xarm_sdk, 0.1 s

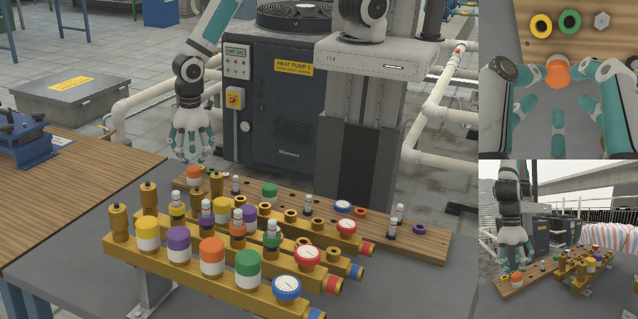R 529 -315 113, 0 0 -100, 81 59 0, 53, tips 0 -34 146, 33 -11 147, 20 28 146, -20 28 146, -33 -11 147. Base. Camera 1520 390 712, -78 -43 -45, -49 87 0
arm.set_servo_cartesian([529.0, -314.8, 113.0, 179.8, -0.1, 126.3])
arm.set_gripper_position(285)
arm.move_thumb(0.0, -34.3, 146.1)
arm.move_index(32.8, -10.8, 146.7)
arm.move_middle(20.1, 28.2, 146.4)
arm.move_ring(-20.2, 27.9, 146.4)
arm.move_little(-33.0, -11.1, 146.8)
base.move(0.0, 0.0, 0.0)

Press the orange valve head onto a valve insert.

arm.set_servo_cartesian([528.6, -315.7, 84.0, 179.8, -0.1, 126.3])
arm.move_thumb(0.0, -34.6, 146.3)
arm.move_index(33.3, -10.9, 146.8)
arm.move_middle(19.9, 28.1, 146.4)
arm.move_ring(-20.1, 27.9, 146.5)
arm.move_little(-33.6, -10.4, 146.3)
base.move(-0.1, 0.0, 0.0)
